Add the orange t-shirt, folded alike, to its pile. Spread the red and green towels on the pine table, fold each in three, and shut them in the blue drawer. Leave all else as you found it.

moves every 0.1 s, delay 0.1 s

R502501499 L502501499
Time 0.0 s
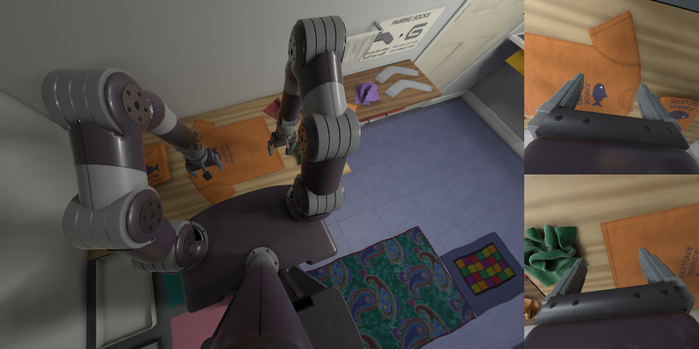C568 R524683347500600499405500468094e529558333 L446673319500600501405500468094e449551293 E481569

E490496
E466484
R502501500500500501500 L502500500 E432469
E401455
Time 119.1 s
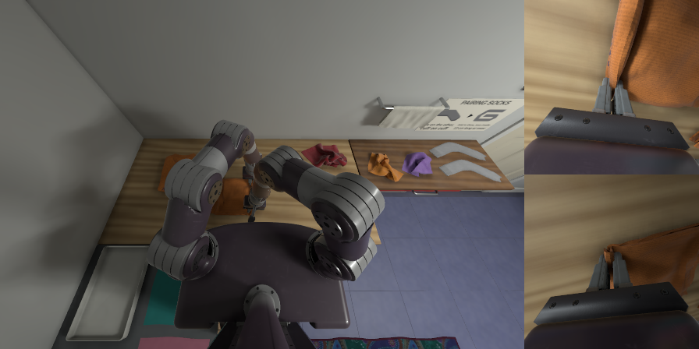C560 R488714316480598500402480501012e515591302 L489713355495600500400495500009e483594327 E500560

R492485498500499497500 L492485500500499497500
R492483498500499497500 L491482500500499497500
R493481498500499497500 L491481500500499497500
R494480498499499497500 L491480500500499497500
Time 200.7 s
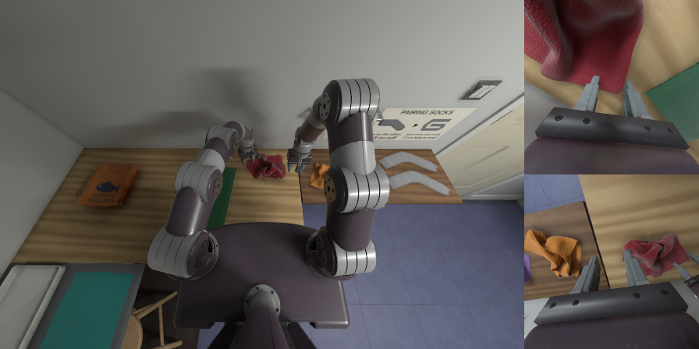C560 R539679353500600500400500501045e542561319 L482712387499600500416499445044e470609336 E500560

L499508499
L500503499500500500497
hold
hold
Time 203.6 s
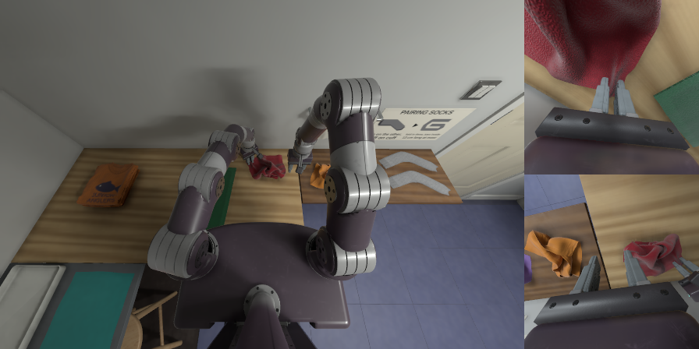C560 R539679353500600500400500501045e542561319 L483714389500600500416500446012e471614337 E500560

L499503498500499500497
hold
L499503498500500500497
hold
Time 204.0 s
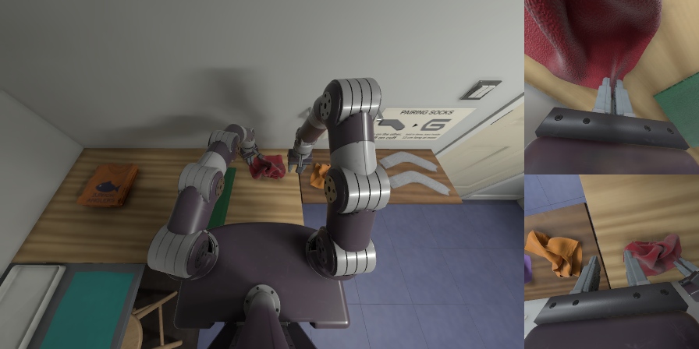C560 R539679353500600500400500501045e542561319 L483714389500600500417500445006e471613337 E500560

hold
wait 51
L498497498
L495490498500499500500
L492482498500498500500
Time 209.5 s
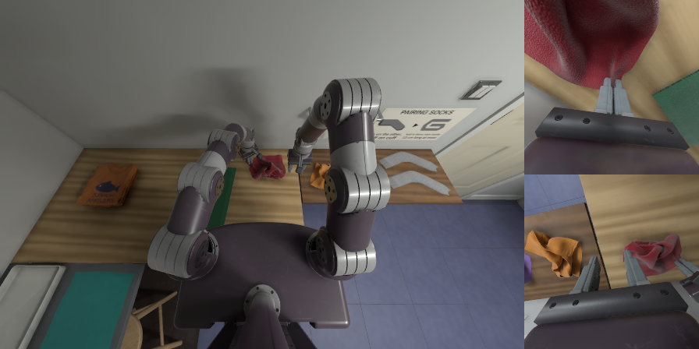C560 R539679352500600500400500501045e542560319 L483713389500600500416500445006e471612337 E500560

L490476498500498500500
L489474497500497500500
L487475497501497500500
L485476498502497500500
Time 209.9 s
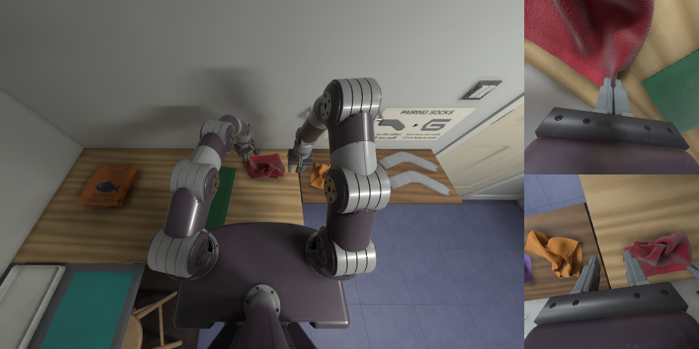C560 R539679352500600500400500501045e542560319 L478702389500600501419501442006e468602336 E500560

L485476498503496500500
L484477498503496500500
L482477498503496500500
L482478498503496500500
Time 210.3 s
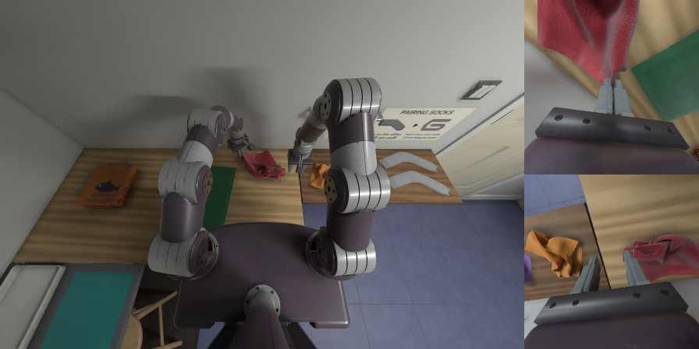C560 R539679352500600500400500501045e542560319 L471692388501600506422504437006e464590333 E500560

L481479498503496500500
L480480498503497500500
L480481498503497500500
L482484498502497500500
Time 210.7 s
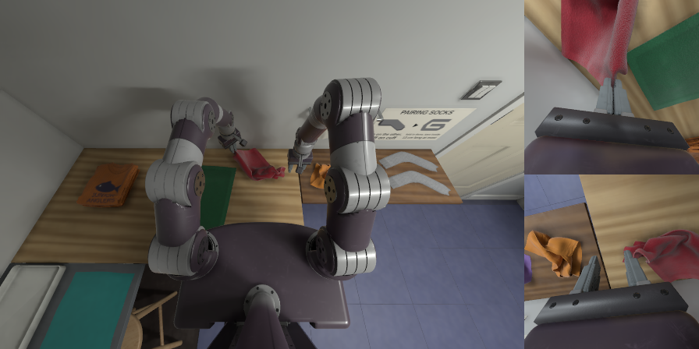C560 R539679352500600500400500501045e542560319 L463682388501599511426508434006e459580330 E500560

L484487498502497500500
L489491498
R500501499 L492494499501498501500
hold
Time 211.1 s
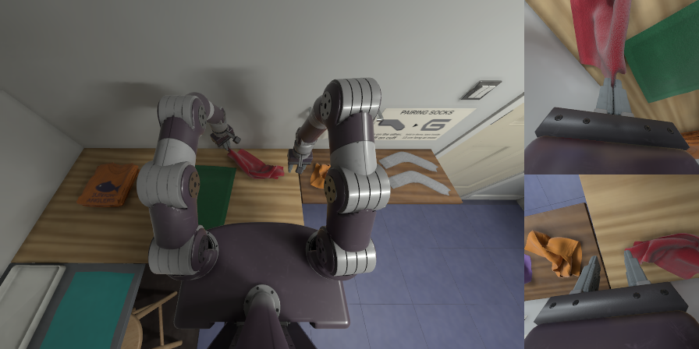C560 R539679352500600500400500501045e543560319 L457677387500599514428510431006e455575327 E500560

L499500499500500500500
hold
hold
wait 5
R500499499 L506502489499497500500
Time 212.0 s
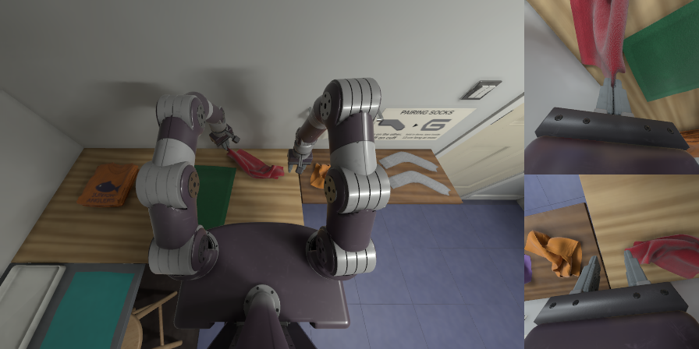C560 R539679352500600500400500501045e542561319 L456676387500599514428510431006e455574327 E500560

R500498499 L512504480498495499500
R500497499 L514505476498495499500
R500497499 L513505476498494499500
R500498499 L513506476497494499500
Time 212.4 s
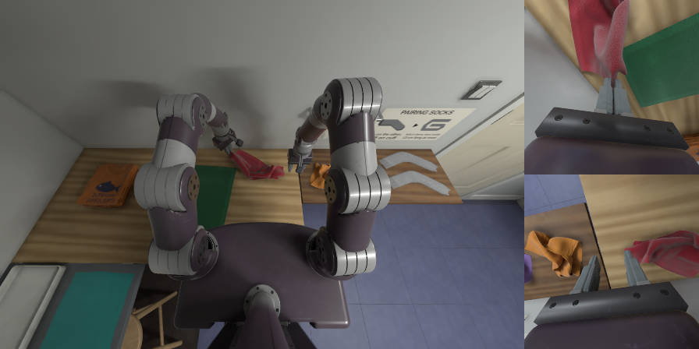C560 R539678352500600500400500501045e542560318 L460678381500599512432509427006e457572325 E500560

R500498499 L512507476497494499500
L512507476498495499500
R500499499 L511507475498495499500
R500499499 L510508474497494500500
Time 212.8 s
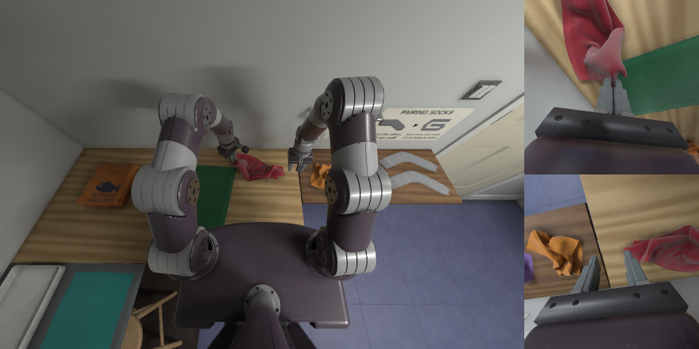C560 R539677352500600500400500501045e543559318 L466680370500600508439507421006e460570322 E500560

R500499499 L510509473496494501500
R500499500 L510509473496494501500
R500499500 L510510473496495501500
R499499501 L510511473496495501490
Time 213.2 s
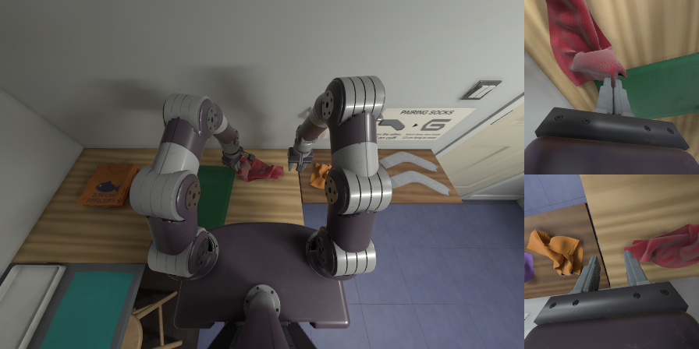C560 R539676353500600500400500501045e543559317 L470684359499600503447502415006e464569319 E500560

L509511473496494501500
R499500501 L509511472496494500500
R499500501 L509512472497494500500
R499500501 L508513471496494501500
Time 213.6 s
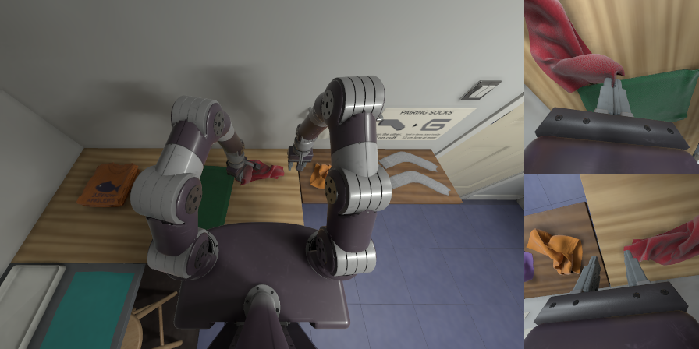C560 R539675354500600500400500501045e542559317 L474689347498600498454497411005e468570318 E500560

R499500502 L508513471496494501500
R499500502 L508514470496495501500
R499500502 L507514472497495501500
L503509482498496500500
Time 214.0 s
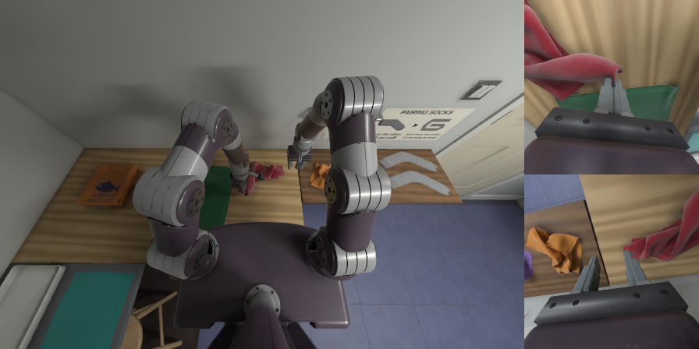C560 R538675355500600500400500501045e542559318 L478694335496600492462491408005e472572317 E500560

L501503494
hold
hold
hold
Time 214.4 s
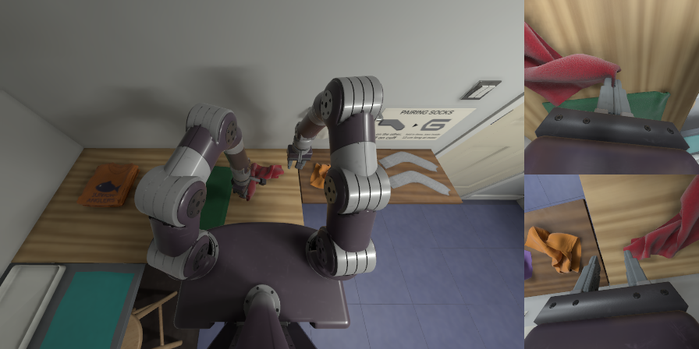C560 R538675355500600500400500501045e542559318 L479696330497599490465490407005e474573317 E500560

hold
L507504495501495501500
L515507492502490501500
L518509491502489500500
L518509490502489500500
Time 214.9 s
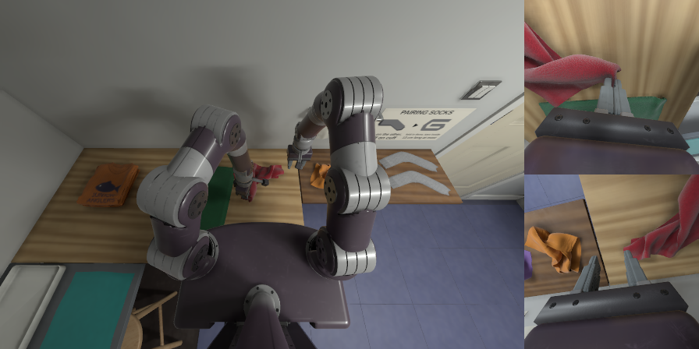C560 R538675355500600500400500501045e542559318 L482698329496600491472491404005e477574316 E500560

L517509491502489500500
L516509492502489500500
L515509492502488500500
L515509492502488501500
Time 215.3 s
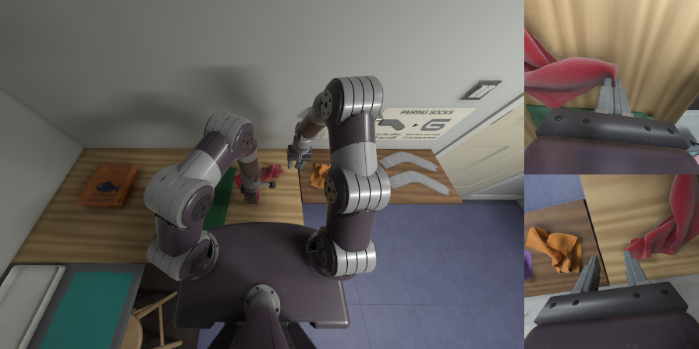C560 R538675355500600500400500501045e542559318 L490702325497600494488493401005e483577314 E500560

L515509492502490500500
L515510491502490499500
L514510492502490499500
L513510493502490499500
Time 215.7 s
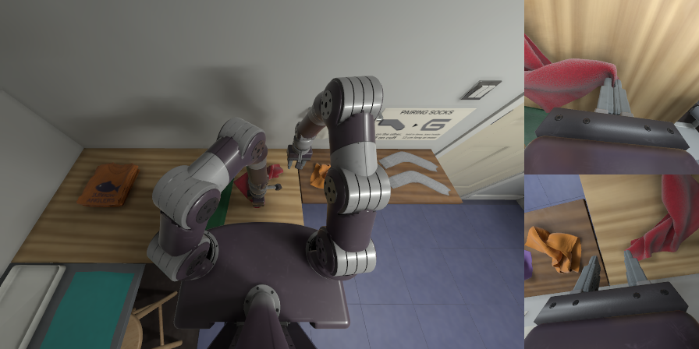C560 R538675355500600500400500501045e542559318 L496706322497600496505496400005e490581312 E500560

L513510493502489499500
L512510492502489499500
L512510493502490499500
L511510494502491499500
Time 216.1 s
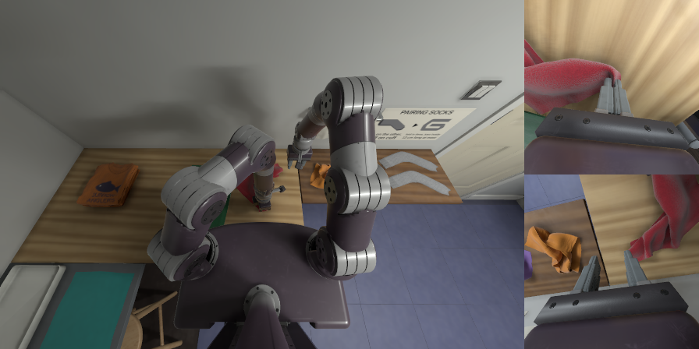C560 R538675355500600500400500501045e542559318 L502710319499600498521499402005e495585310 E500560

L507506496501494500500
hold
hold
hold
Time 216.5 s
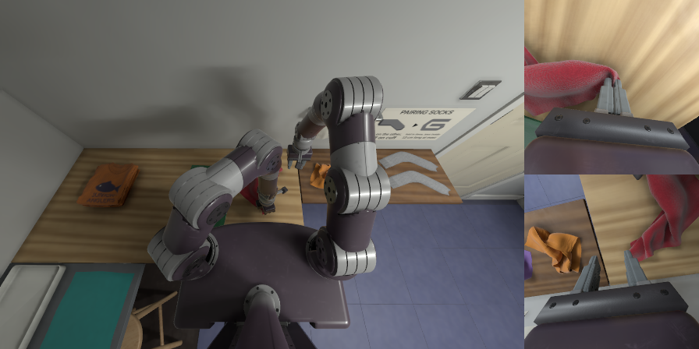C560 R538675355500600500400500501045e542559318 L505712317500600499530499405005e498587310 E500560

hold
L501501494500500500533
L503500489500500500535
Re500499499 L502490491e505488495
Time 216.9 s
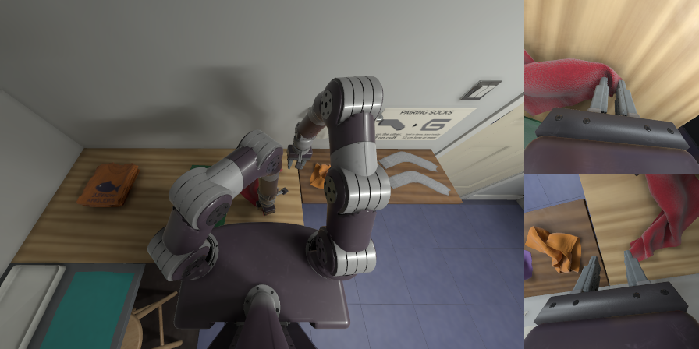C560 R538675355500600500400500501045e542559318 L506712315500600499529499404033e499587309 E500560

Re500499498 L501480495e503478498
Re500500498 L500479498e500477499
L499481500500501500500e495479496
R499501498499500499500 L498483501499506500500
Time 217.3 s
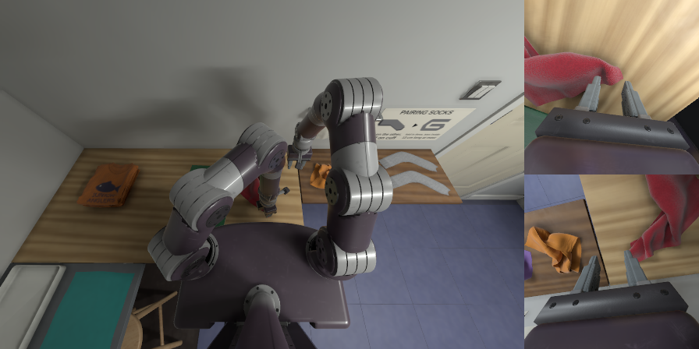C560 R538675355500600500400500501045e542560318 L506704314500600499529500404040e500580308 E500560

R499501495 L495485502499511500503
R499502493499500500500 L491487505498514500500
R498502490499500500500 L488487508498514500500
R498503488498500500500 L486487511498514500500
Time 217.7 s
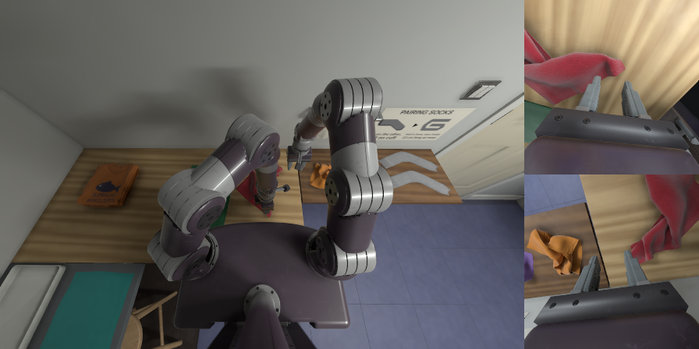C560 R538676353500600498400500501045e542559318 L504697316500600498513498401040e496573307 E500560

R498503487 L483488512498515501500
R497504486499500499500 L482490514498514501500
R497504484498500499500 L481491515498514500500
R497504483 L481493516498514500500
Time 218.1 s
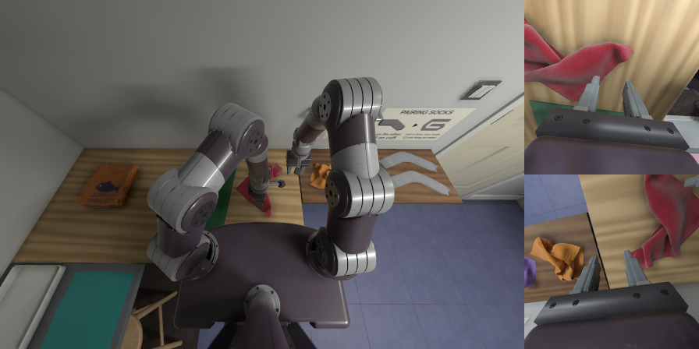C560 R537677348501600496400501501045e541559317 L497692322498600495491495401043e488568309 E500560

R497505484499500500497 L481494516498514500500
R497504485498500500500e497497501 L482496514498515501500e491497503
R497504485 L484498514499514501500
R496505487499500500500 L485500514500513500500
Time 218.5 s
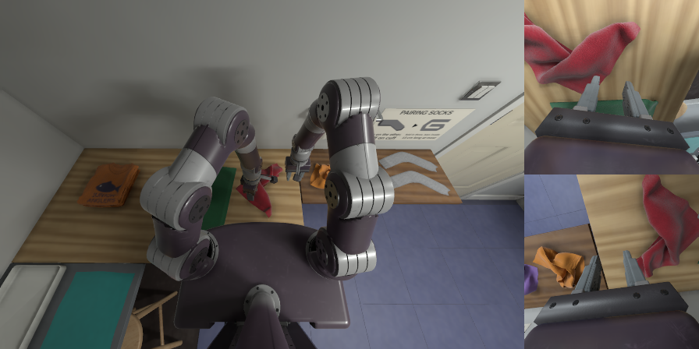C560 R536679341501600493400501501042e540559316 L489690329497600492469491405043e481568313 E500560

R496505487499500499500 L486501513501514499500
R496504487498500499500 L487501513502514499500
R495504488 L488501513502513499500
R495505488499500500500 L488501513502512499500
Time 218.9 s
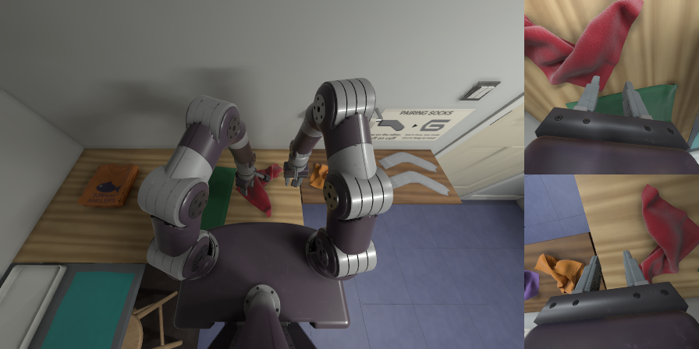C560 R534681336502600491400502501042e538559316 L483690335497600494450493414043e476568316 E500560

R495505487498500499500 L488501514502513499500
R494506487 L488501514502513499500
R493506488499500499500 L488501514501513499500
R493505488499500500500 L489502514501513499500
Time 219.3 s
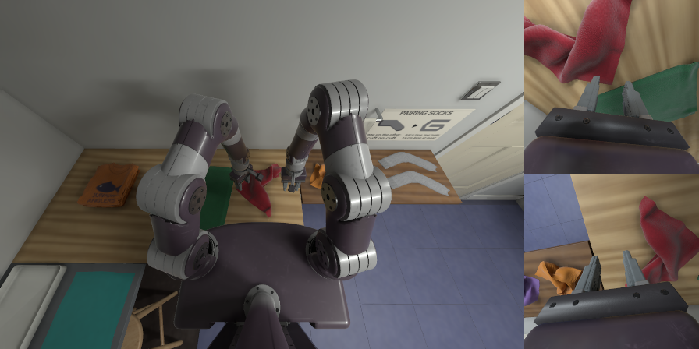C560 R532683330503599489400504501042e535560316 L478690342498600497433496425043e472569318 E500560

R493506487498500500500 L489503514502513499500
R493506487 L489503514502513499500
R494506489499500499500 L490502512502512499500
R496504493 L494501507501507499500
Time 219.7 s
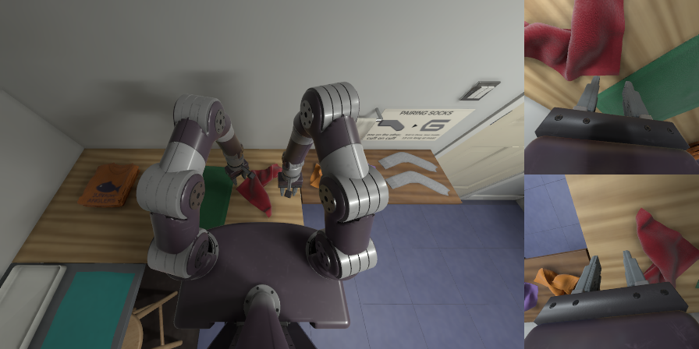C560 R529685325504599487400504501042e532561316 L473691349499600499420499441043e467570321 E500560

L498501502
hold
hold
hold
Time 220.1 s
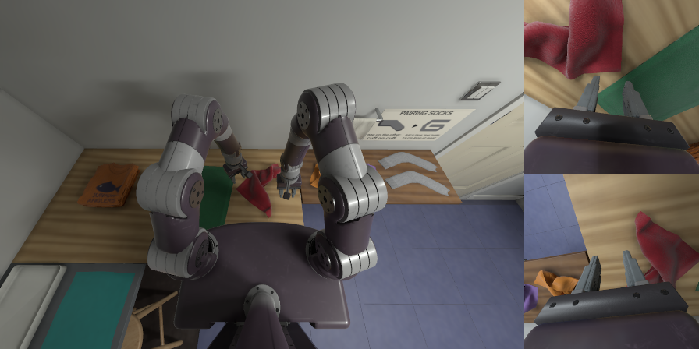C560 R528686324505599487400505501042e531562316 L472691350500600500417500444043e466571322 E500560

hold
R495502497501506500500 L501502499500498500500
R490504494502512500500 L502503499500496500500
R488506493503513499500 L502504499500496500500
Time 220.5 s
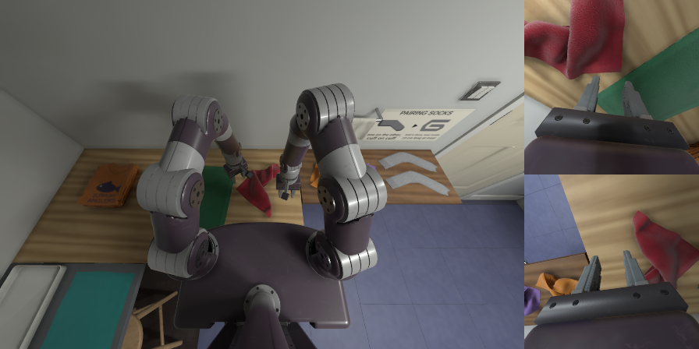C560 R527686324504599488400505507042e530562316 L472691350500600500419500442043e466571322 E500560

R488508493503513499500 L501505500501496500500
R488509493503514500500 L501507500501495500500
R489510493502514500500 L502508500500495500500
R489511493502513500500 L502508500500496500500
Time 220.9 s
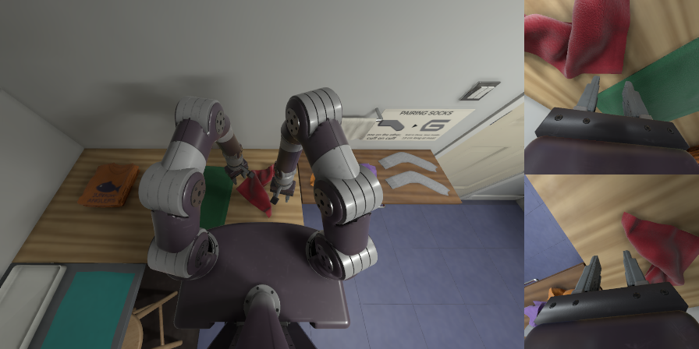C560 R522690321503600491404506528042e525564315 L473694350500600500423500436043e467573323 E500560

R488512494503513500500 L502509499500496500500
R488513494503513500500 L502510499500495500500
R488513493503513500500 L501510500500495500500
R487514493503512500500 L501512500500497500500
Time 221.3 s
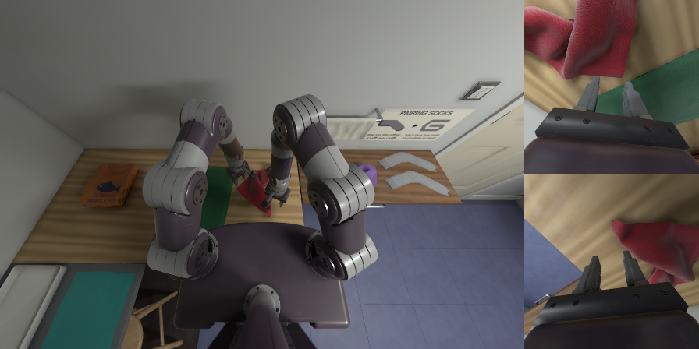C560 R516695318503600494412505547042e519568316 L474698350500600500428499431043e468576324 E500560

R485517493502512500500 L501514499501498500500
R484519494502511501500 L502516499501498500500
R485520494502511502500 L502518500500498500500
R488520496502511502500 L501518499500498500500
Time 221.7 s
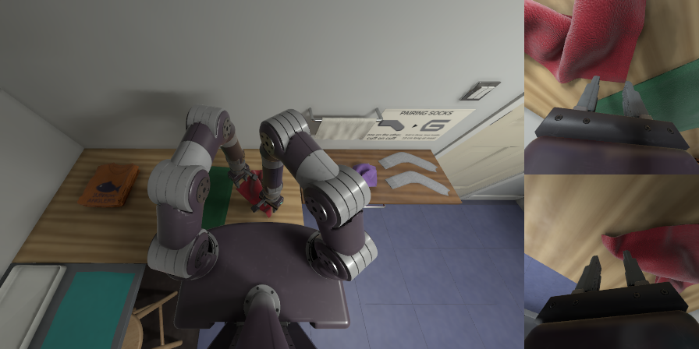C560 R510703315502600497422503562042e513575313 L474704351500600500430500428043e469581326 E500560

R491519497502510502500 L501517499501497500500
R495517499501506501500 L501516500
R499516500 L500515500
R500516500 L500514500
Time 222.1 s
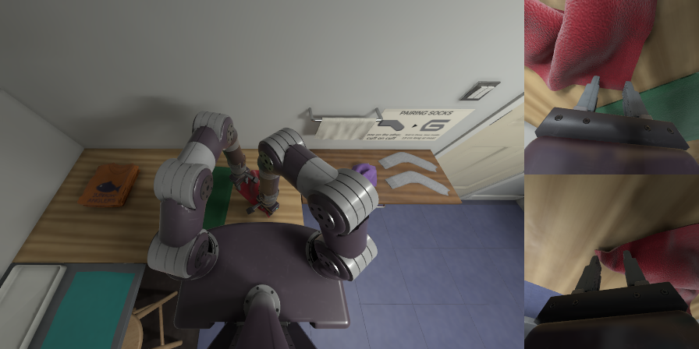C560 R507711315501600499430501572042e512584308 L474712351500600500432500426043e469588329 E500560

R500514500 L500512499
R500508499 L500507498
L500503499500500500497
R501504499500500500500 L500503499500500500509
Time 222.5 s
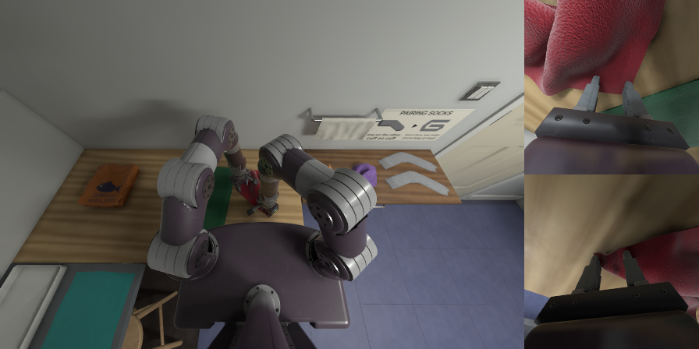C560 R507715315500600500430500572041e512589308 L474715351500600501432500426043e470592330 E500560

hold
hold
hold
hold
R500503499499500500494 L500503499499500500494
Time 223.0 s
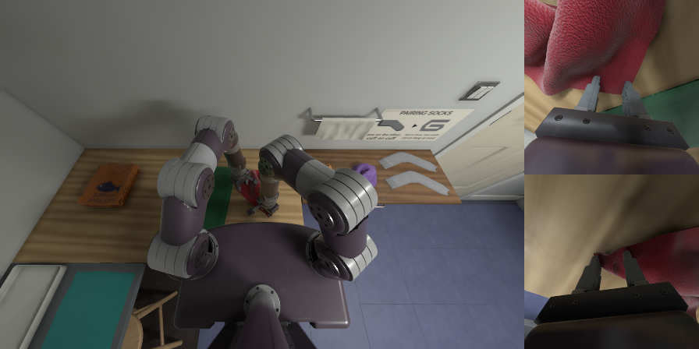C560 R507715315500600500430500572041e512589308 L474715351500600501432500426041e470592331 E500560

R499503500499500500490 L500503499499500500490
R498503501500500500490
R499503500500500499490 L500503498500500500490
R499503501
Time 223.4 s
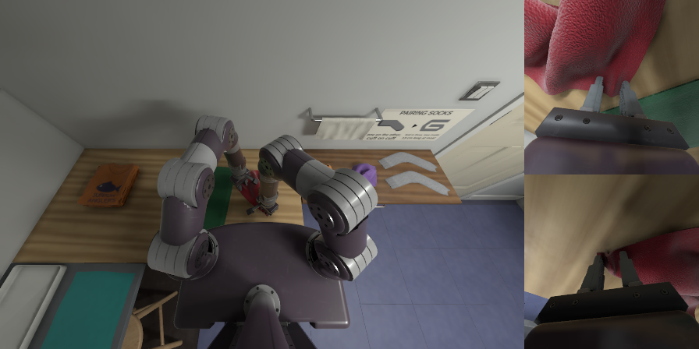C560 R506715316500600501431499572023e512589308 L474715352500600500432500426022e469592331 E500560

R499503500499499500493 L499503498500500500493
R498503501
R499503501499500500493 L500503498499500501494
R498503501
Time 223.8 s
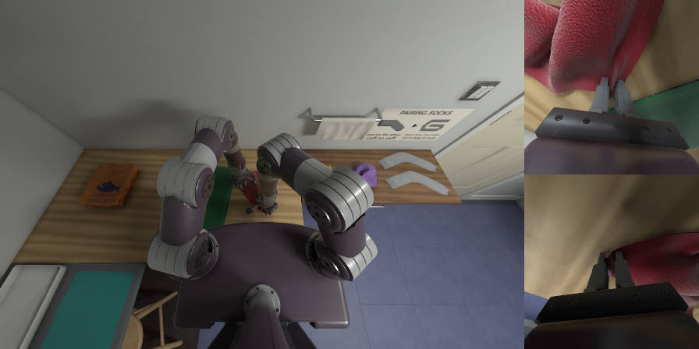C560 R505715317500600500430500572013e511589309 L474715351500600500432500426010e469592331 E500560

R498503501
hold
R499503501500500500494 L500503498500500500495
L500503498500500500495
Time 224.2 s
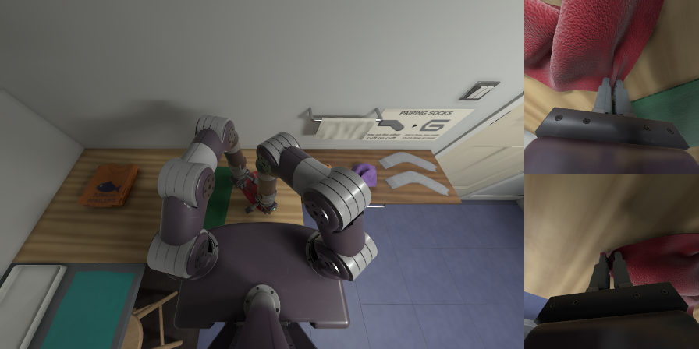C560 R505715317500600500430500572011e510589310 L474715351500600500432500426005e470592331 E500560

R499504500500500500495
R499504500500500500495
R499504500500500500495
L500503499500500500490
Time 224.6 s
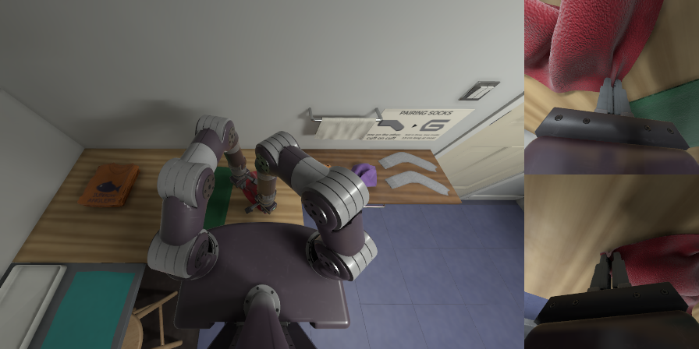C560 R505715317500600500431500572010e510589311 L474715351500600500432500426005e470592331 E500560

hold
hold
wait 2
R502496501498498500500 L500496499500499500500
R504489501497496499500 L500488499500498500500
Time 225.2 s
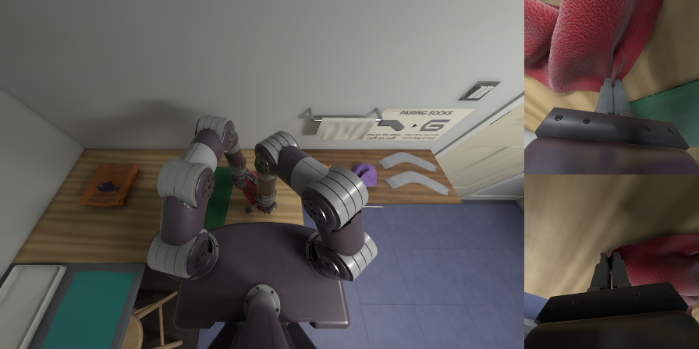C560 R505715317500600500430500572009e509589311 L474715351500600500433500426005e470592331 E500560

R505485503497496498500 L500483500500497500500
R506482503497496498500 L500482499499497500500
R506483503498497498500 L500483500500497500500
R505485503499498499500 L501485499500498500500
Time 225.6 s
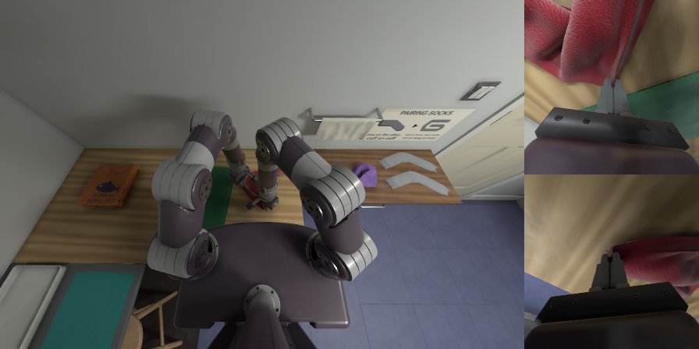C560 R507707318502600496426505567007e510582314 L474707351500600500436500423005e469586328 E500560

R505487502499498499500 L501487499500498500500
R506485504499495499500 L500485500500496500500
R508481507500492500500 L500481502501493500500
R510478511501491501500 L501478502501491500500
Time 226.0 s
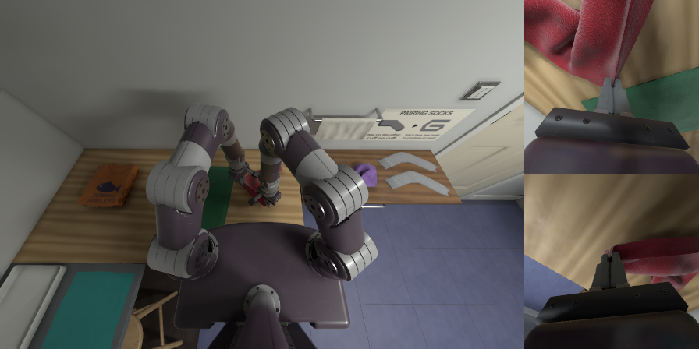C560 R509700321503600495422506563007e513575314 L474700351500600501440501420005e468580326 E500560

R512474515502490501500 L502474503501490500500
R513470520502489501500 L503470505501489500500
R513468523501489501500 L503468506501488499500
R513466525501488501500 L503466506501488499500
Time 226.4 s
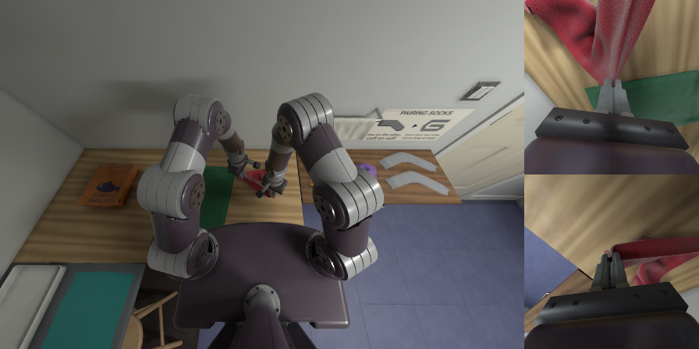C560 R514687329501600498413502550007e521565312 L475688354501600503453503412005e468570321 E500560

R512466525502488501500 L502466507502489500500
R510467526503489500500 L502466508503489499500
R509465528507489500500 L503465510505489498500
R507464530510489500500 L503464512507490497500
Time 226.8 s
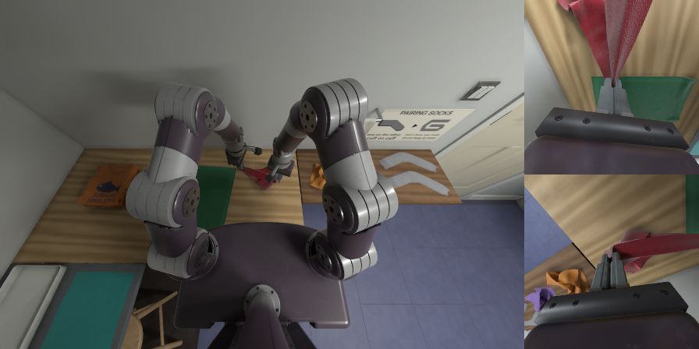C560 R519672341500600502406499534007e530555308 L476672357502600507469508405004e466560314 E500560

R506463532511489500500 L503463513508490496500
R506461534512489500500 L503462516509490496500
R506461534512489500500 L503463518509490496500
R505462534512489500500 L503463518510490496500
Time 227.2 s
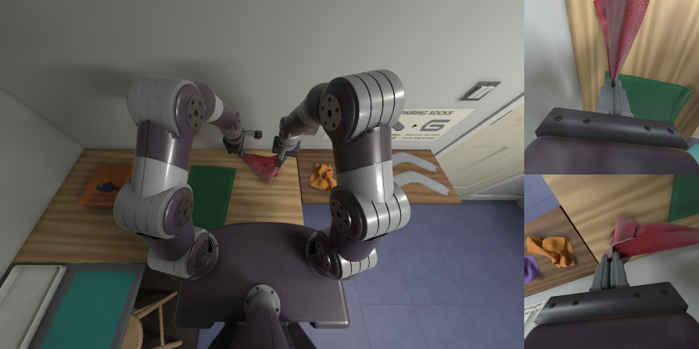C560 R522655355497598518402494517007e536547301 L478655364505598520485521403004e463551305 E500560

R504466530512489500500 L503465517510490496500
R502468527512490500500 L502468516509491497500
R502470524512495499500 L501471516510494499500
R503472522512499498500 L501473516512498501500
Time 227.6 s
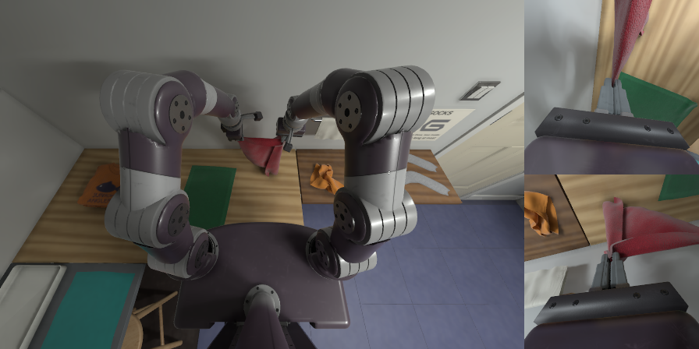C560 R523639369493594535400492501007e539543296 L479639372507594534499535406004e462545298 E500560

R502474520512501498500 L501474516512499502500
R502475519512501498500 L500475515512499502500
R502475519512501498500 L500475515512499501500
R502477517512501497500 L500477515512500501500
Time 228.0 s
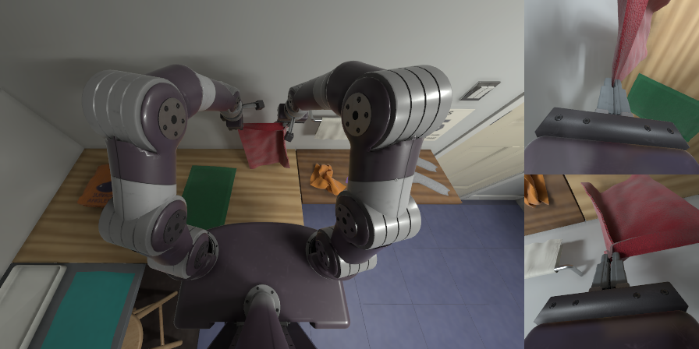C560 R524627378496586551400495500007e540541292 L479628379504586551500551414004e461543293 E500560

R502479516512501497500 L500479515512500502500
R502480515512501498500 L499481514512499502500
R502481512512501498500 L499482514512499502500
R501484509510501498500 L500485512511499502500
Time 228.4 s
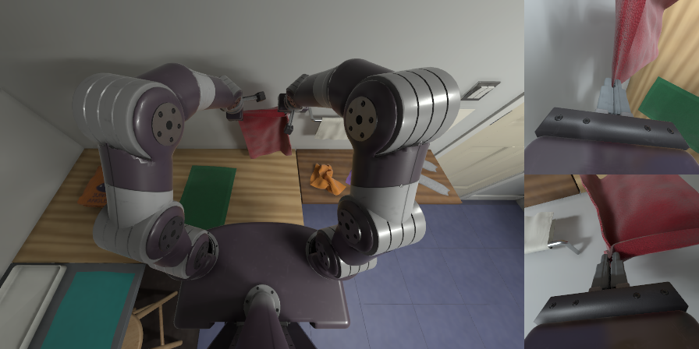C560 R525618386499576565400498501007e540540290 L479618386502576565500565424004e461542290 E500560

R501492504506500498500 L500491506
hold
hold
hold
